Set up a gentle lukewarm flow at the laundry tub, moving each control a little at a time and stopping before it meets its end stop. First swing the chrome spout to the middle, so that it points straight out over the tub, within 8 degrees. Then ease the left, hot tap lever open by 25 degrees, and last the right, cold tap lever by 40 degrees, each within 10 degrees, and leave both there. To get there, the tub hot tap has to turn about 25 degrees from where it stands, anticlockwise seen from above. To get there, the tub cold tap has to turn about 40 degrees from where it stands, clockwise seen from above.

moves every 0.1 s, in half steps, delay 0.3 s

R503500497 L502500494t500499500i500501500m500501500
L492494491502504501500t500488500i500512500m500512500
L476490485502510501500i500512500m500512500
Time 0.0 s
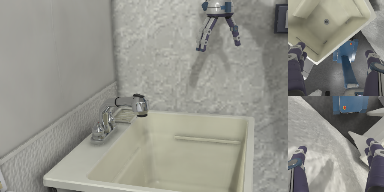C516 R674570568501600498412500453126t500425646i512574647m488574647e708466505 L561544540500600500588500548126t500575645i512426647m488426647e602471465

L453486472503516503500t500489500i500511500m500511500
L431480461506524502500t500493499i500511499m500511499
L418476455507528504500t500494500i500511500m500511500
L413474451508530506500t500494500i500511500m500511500
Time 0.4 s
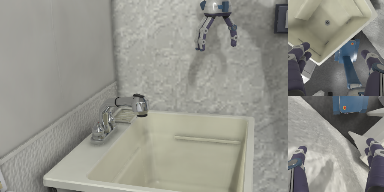C516 R674570568501600497412500453126t500425646i512574647m488574647e708466505 L558543538500600501590500543110t500564646i512437647m488437647e600471463

L415476450506532508500t500494500i500512500m500512500
L415474450506532508500t500493500i500512500m500512500
R503498497 L413474448506530508500t500492500i500512500m500512500
L414476447506530508500t500491500i500512500m500512500
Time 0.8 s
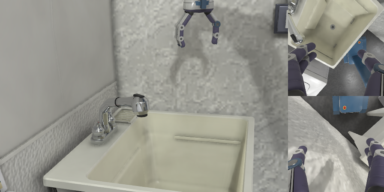C516 R674570568501600497412500453126t500425646i512574647m488574647e708466506 L537538528497600507598501519088t500556646i512451647m488451647e585473450

L416478445507530511500t500491500i500512500m500512500
L417478444507530511500t500491500i500512500m500512500
L415476442509530511500t500491500i500511500m500511500
L418476442509530511500t500489500i500505500m500505500
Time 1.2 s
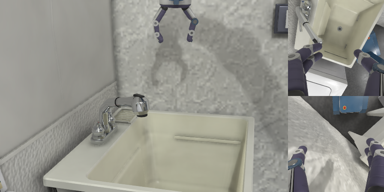C516 R674570568501600497412500453126t500425646i512574647m488574647e708466505 L521534520495599513600505499067t500548646i512463647m488463647e576476443

L421478439508530512500t500488500i500504500m500504500
L421480439507530514500t500488500
L425482440508528515500t500496499i500505499m500505499
L434484442510526513500t500484495i500514496m500514496
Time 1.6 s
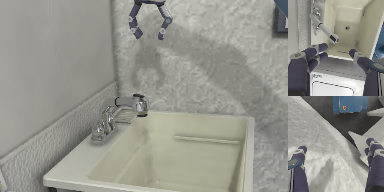C516 R674570568501600497412500453126t500425646i512574647m488574647e708466505 L499529507492597523595514473043t500534646i512474647m488474647e565484434

L450488451507520511500t500493498i500504499m500504499
L469492466504514508500t500485496i500509498m500509498
L487494478502508507500t500505502i500492502m500492502
L502498488i500493502m500493502
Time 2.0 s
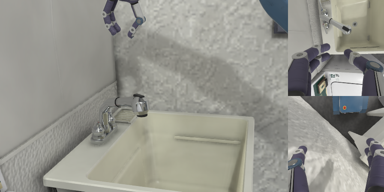C516 R674570568501600497412500453126t500425646i512574647m488574647e708466505 L485525497489595531588524458023t500523644i512482645m488482645e560489431

Lt500508503
hold
hold
L506502492
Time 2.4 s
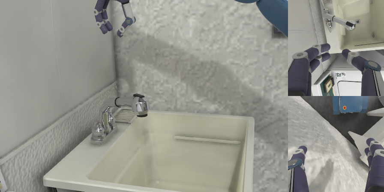C516 R674570568501600497412500453126t500425646i512574647m488574647e708466505 L481524495487594533584528453028t500523644i512478646m488478646e558491431

hold
R503504497 L509508492
R503512497e477528540 L509516492e489528554
R501522496e478542539 L508526491e488540558
R501530496e479550537 L506534492e488550558
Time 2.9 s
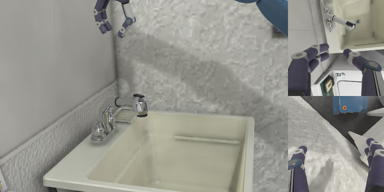C516 R674570568501600497412500453126t500425646i512574647m488574647e708466505 L481524495487594533584528454031t500525645i512477647m488477647e558491431

R501538498e478552542 L506542492e489552554
R501546498e476556545 L506550492e489554548
R503552497e474558546 L508554491e488554545
R501544496e478554542 L508548491e489552548
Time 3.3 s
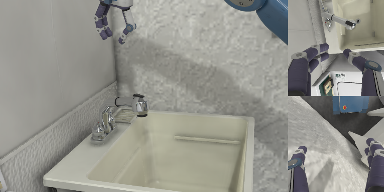C516 R674575568501600497412500453126t500425646i512574647m488574647e708471505 L481530495487594533584528454031t500525645i512477647m488477647e558496431

R501540496e478554539 L508544491e490552552
R503536497e479554537 L506540492e489552554
R503538497e481554539 L508542494e489552554
R501540498e479556540 L508544494e489552551
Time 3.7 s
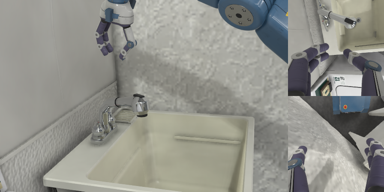C516 R674586568501600497412500453126t500425646i512574647m488574647e707481507 L481541495487594532584528454031t500525645i512477647m488477647e557506430

R501538498e479554537 L506540492e490552552
R503538497e479554537 L506542492e489552551
R501538496e481554536 L508542494e489552551
R501538496e479554537 L506540492e490552549
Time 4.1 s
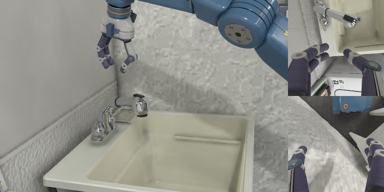C516 R674595568501600497412500453126t500425646i512574647m488574647e707490507 L481550495487594532584528454031t500525645i512477647m488477647e557515430

R503540497e479554537 L506542492e490552549
R501538498e481552539 L506540492e490550549
R501538498e479554537 L508542494e490552549
R503536497e481554536 L508540494e490552549
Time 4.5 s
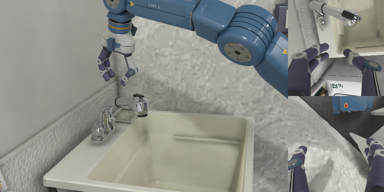C516 R674604568501600497412500453126t500425646i512574647m488574647e707499507 L481559495487594533584528454031t500525645i512477647m488477647e557524431

R503540497e481554536 L506544492e490554546
R501538496e481552536 L506540492e492552548
R500538497e481554536 L506540492e490550546
R501540498e481554536 L508542494e490552546
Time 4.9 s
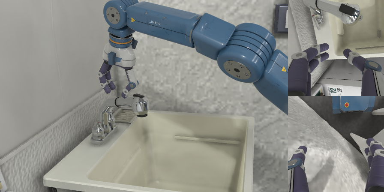C516 R674614568501600497412500453126t500425646i512574647m488574647e707510507 L481569495487594533584528454031t500525645i512477647m488477647e557535431

R503542497e481554536 L507544495e490554546
R503536497e482552534 L505540494e490552549
R501530498e483552530 L506532492e490552552
R501520498e483544530 L506522492e492544553
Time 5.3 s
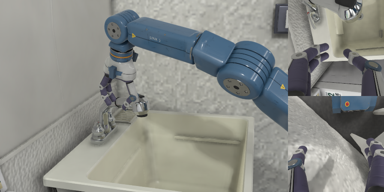C516 R674623568501600497412500453126t500425646i512574647m488574647e707517507 L481577495487594533584528454031t500525645i512477647m488477647e557542431

R503508497e482528531 L505512494e490528549
R503502497
hold
hold
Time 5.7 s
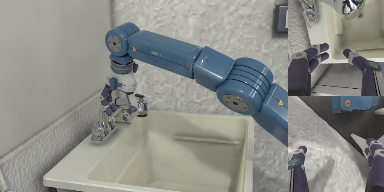C516 R674630568501600497412500453126t500425646i512574647m488574647e708526506 L481584495487594533584528454031t500525645i512477647m488477647e557551433

hold
L520508507498500499500
L535514521497502500500
L542516527494502501500
L541516526494502501500
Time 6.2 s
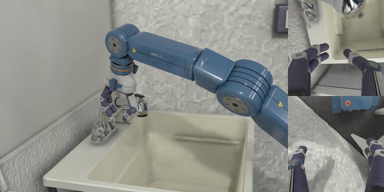C516 R674630568501600497412500453126t500425646i512574647m488574647e708526506 L481584495487594532584528454031t500525645i512477647m488477647e557551433

L538516524496502502500
L536514519497502500500
L533506517498504499500
L530500517500506500500
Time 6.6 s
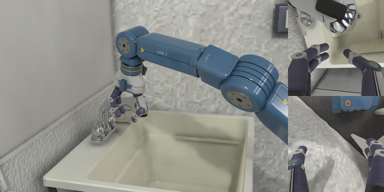C516 R674630568501600497412500453126t500425646i512574647m488574647e708526506 L488587501487595529583526451031t500525645i512477647m488477647e560548432

L530498517500506500500
L533496520500506500500
L534498518500506500500
L534498518498506499500i500502499
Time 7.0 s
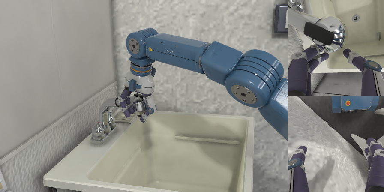C516 R674630568501600497412500453126t500425646i512574647m488574647e708526506 L494589506488595528582526449032t500525645i512475647m488477647e563546433

L534498518498506499500
L534498518500506500500i500503499
L531498518500506500500i500504499
R503498497 L530498520
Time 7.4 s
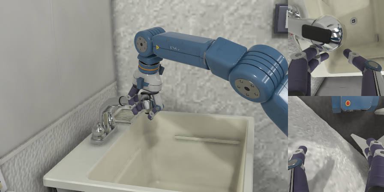C516 R674630568501600497412500453126t500425646i512574647m488574647e708526506 L500589511489596527580525445033t500525645i512474647m488477647e565543434

L528498523500504500500i500506499
L527496527502506501500i500507499
L527496527502506501500
L525498526i500507498
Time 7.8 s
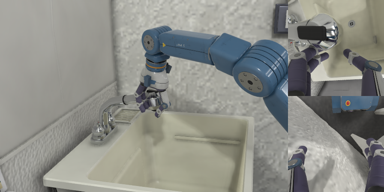C516 R674630568501600497412500453126t500425646i512574647m488574647e708526506 L505589516490596527578525442033t500525645i512473647m488477647e568541437

L525498526502504501500
L525498526502506501500i500507498
L526500525
L525500521502504501500i500507498
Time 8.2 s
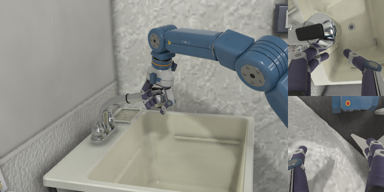C516 R674630568501600497412500453126t500425646i512574647m488574647e708526506 L510589523490596528576526440032t500525645i512474647m488477647e571539441

L519498511
hold
L507496498500502500500
hold
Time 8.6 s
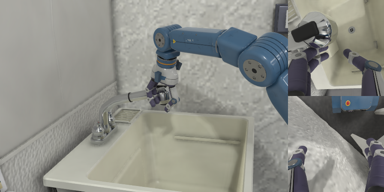C516 R674630568501600497412500453126t500425646i512574647m488574647e708526506 L513590529489595528574527439032t500525645i512475646m488477647e573538445

Li500503500
L501498496i500502500
L489500488500496503500i500501501
L471502481502488504500i500500501
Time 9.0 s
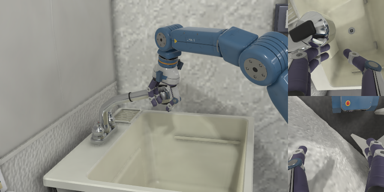C516 R674630568501600497412500453126t500425646i512574647m488574647e708526506 L514589529490595528574526438030t500525645i512479645m488477647e574538446

L446502474502480507500i500497501
L429504469504474508500i500496500
L421506476505470512500i500497500
L419504487507468514500i500498500
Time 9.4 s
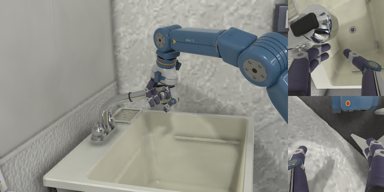C516 R674630568501600497412500453126t500425646i512574647m488574647e708526506 L511590528487595528576528441030t500525645i512480646m488477647e572539445

L420506496507470514500
L419512500507470514500
L419518503508468515500
L424520507508470515500
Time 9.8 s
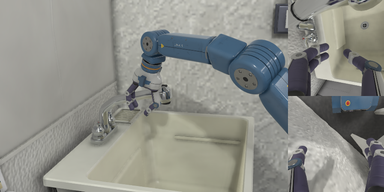C516 R674630568501600497412500453126t500425646i512574647m488574647e708526506 L492591524473592528585537462031t500525645i512477646m488477647e565544448

L430526506508472515500
L440532507510474513500
L456528503509480511500
L473522498506488508500
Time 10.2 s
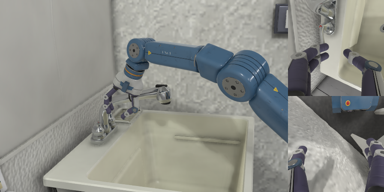C516 R674630568501600497412500453126t500425646i512574647m488574647e708526506 L475594526460588526587545481031t500525645i512476646m488477647e561550455

L492510494
hold
L508500491500498500500
hold
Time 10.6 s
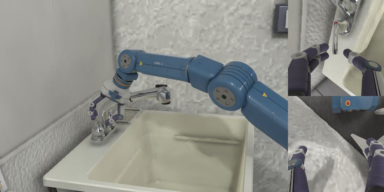C516 R674630568501600497412500453126t500425646i512574647m488574647e708526506 L463600529450583524585552496031t500525645i512476646m488477647e558558461

hold
hold
hold
L511498491
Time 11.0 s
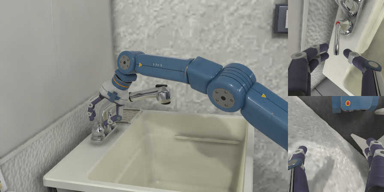C516 R674630568501600497412500453126t500425646i512574647m488574647e708526506 L462600529450583524585552497031t500525645i512476646m488477647e557558462

L512498489
L510500488
hold
hold
hold
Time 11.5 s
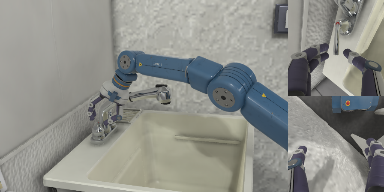C516 R674630568501600497412500453126t500425646i512574647m488574647e708526506 L463600529450583524585552497031t500525645i512476646m488477647e558558462

L504508493502500501500t500495500i500504500m500505500
L498516496504500501500
L495520496504500501500t500495500i500505500m500505500
L495520496504500501500t500495500i500504500m500505500
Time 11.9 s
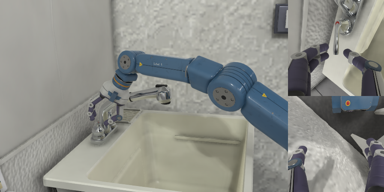C516 R674630568501600497412500453126t500425646i512574647m488574647e708526506 L463600529450583524585552497031t500525645i512476646m488477647e558558461

L497522497504500501500t500495500i500504500m500505500
L498520496504500501500t500495500i500504500m500505500
L497520495504500501500t500495500i500505500m500505500
L498520493504500501500t500495500m500505500
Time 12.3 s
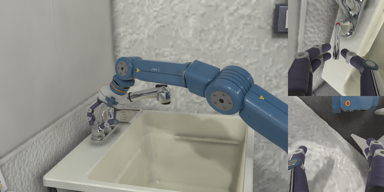C516 R674630568501600497412500453126t500425646i512574647m488574647e708526506 L460604530450582527585553498019t500518645i512482646m488483647e556560462

L501512493504500501500t500501500i500505500m500505500
Lt500502500i500499500m500506500
Li500499500m500506500
Lt500499500i500501500m500503500
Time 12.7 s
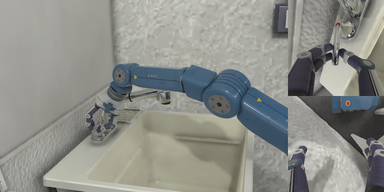C516 R674630568501600497412500453126t500425646i512574647m488574647e708526506 L458609531449581530585553500009t500513646i512487647m488489647e554562462

L513500490501494498500t500491497i500507498m500505497
L515500492504488495500t500483492i500513495m500510494
L518500491505484494500t500498500i500501500m500501500
L519498493505484494500t500495498i500506498m500505499
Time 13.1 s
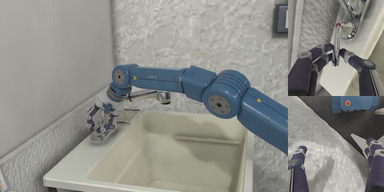C516 R674630568501600497412500453126t500425646i512574647m488574647e708526506 L458608531449581530585553501006t500513645i512487647m488494647e555562462

L519496493505484494500t500489495i500513495m500510496
L519498493505484494500t500482491i500518492m500516492
L519496493505482494500m500513493
L519494493505482494500t500483491i500517492m500511495
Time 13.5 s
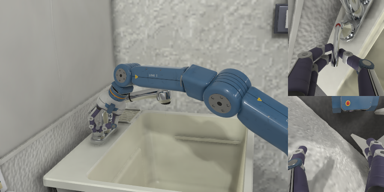C516 R674630568501600497412500453126t500425646i512574647m488574647e708526506 L460609531450582528587549511003t500511645i512487647m488495646e555562462

L519494493505484497500m500509496
L521492494505484497500
L519492495504482495500i500517492
L519492495505482497500
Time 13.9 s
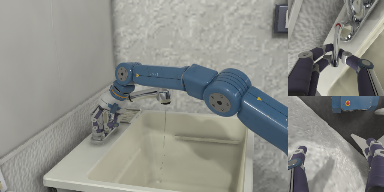C516 R674630568502600497412500453126t500425646i512574647m488574647e708526506 L461609532451584524587544524000t500509644i512489646m488500644e556562464

L519492495505486497500
L518492494504488498500
L516492493503492500500
hold
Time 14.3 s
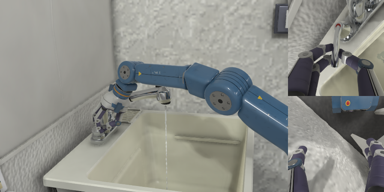C516 R674630568501600497412500453126t500425646i512574647m488574647e708526506 L463610532451585521584540536000t500508643i512489646m488500644e557561465

hold
Lt500488494i500514494m500506497
L513490490t500496498i500505498m500502499
L513488490t500501500i500499500m500499500
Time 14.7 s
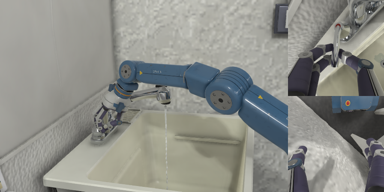C516 R674630568501600497412500453126t500425646i512574647m488574647e708526506 L464610533451585520583538540000t500508643i512489646m488500644e557561466

L513488490t500503500i500497500m500497500
L513488490t500504500i500495500m500495500
L515486489t500515500i500486499m500477500
L519480487t500517500i500486500m500475500
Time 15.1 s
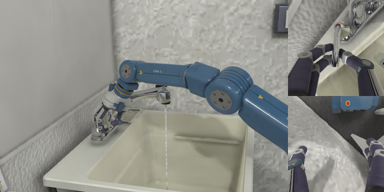C516 R674630568501600497412500453126t500425646i512574647m488574647e708526506 L464609533451585520583538540000t500511644i512487646m488499645e557561466

L523470485499500502500t500513500i500493500m500476499
L522454487498502506500t500503501i500499501m500491501
L515438494498506512500t500498501m500501501
L512420502496510520500
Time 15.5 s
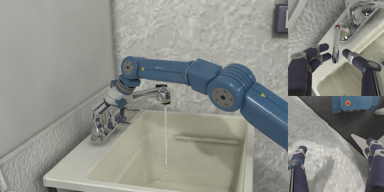C516 R674630568501600497412500453126t500425646i512574647m488574647e708526506 L466605532451584521583539540032t500526645i512475646m488478645e558559465

L514410509497512526500i500501500
L516408518496512530500
L518412528494512532500
L525424545494510532500
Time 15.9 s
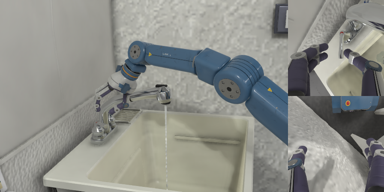C516 R674630568501600497412500453126t500425646i512574647m488574647e708526506 L468588534441577523580551533033t500525645i512476647m488475646e564552463

L529442558494508532500
L534466572493508533500
L537488583492506535500
L538512586492504535500
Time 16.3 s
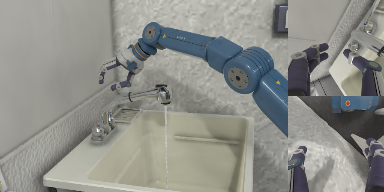C516 R674630568501600497412500453126t500425646i512574647m488574647e708526506 L471572543428565525569568525033t500525646i512476647m488476646e569549467

L536532582493504533500
L531548575496502530500
L527560567497502531500
L519570552498502530500
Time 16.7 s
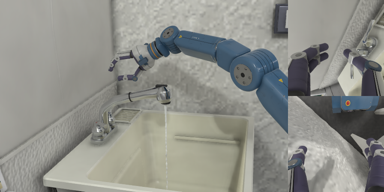C516 R674630568501600497412500453126t500425646i512574647m488574647e708526506 L477570563415547525551584517033t500525646i512476647m488476646e576551479

L513570534501502524500
L507570519502504523500
L501568506503506521500
L494564498505508519500
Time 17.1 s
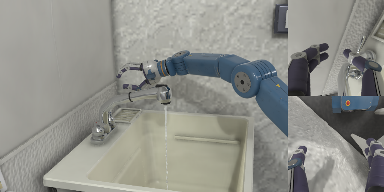C516 R674630568501600497412500453126t500425646i512574647m488574647e708526506 L480583579407528525532594514033t500525646i512476647m488476646e580560491

L490562494505508519500
L485556490503508518500
L485548487502508517500
L489536488503508513500
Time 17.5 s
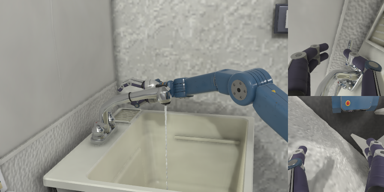C516 R674630568501600497412500453126t500425646i512574647m488574647e708526506 L479597583405513530518597515033t500525646i512476647m488476646e578567495

L493520489502506507500
L501508490
hold
hold
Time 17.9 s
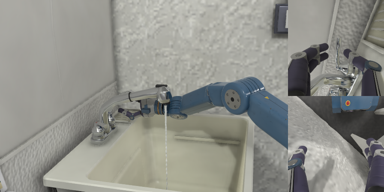C516 R674630568501600497412500453126t500425646i512574647m488574647e708526506 L475607583407502536508598516033t500525646i512476647m488476646e573574495

hold
hold
hold
L503496490
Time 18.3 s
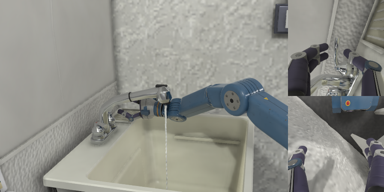C516 R674630568501600497412500453126t500425646i512574647m488574647e708526506 L475608583407502536508598516033t500525646i512476647m488476646e573575495

hold
L502498488
hold
hold
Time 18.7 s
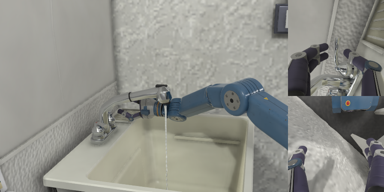C516 R674630568501600497412500453126t500425646i512574647m488574647e708526506 L475607583407502537508598516033t500525646i512476647m488476646e573574495

hold
L497498495500500503500t500495500i500505500m500504500
L488498498502502504500
L487500497501504506500t500495500i500505500m500505500
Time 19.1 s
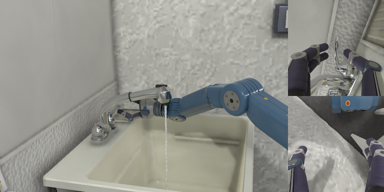C516 R674630568501600497412500453126t500425646i512574647m488574647e708526506 L475607583407502537508598516033t500525646i512476647m488476646e573574495

L487500494501504506500t500495500i500505500m500505500
L487500494501504506500t500495500i500505500m500504500
L488500493501504506500t500495500i500505500m500505500
L489500491501502506500t500498500i500505500m500505500
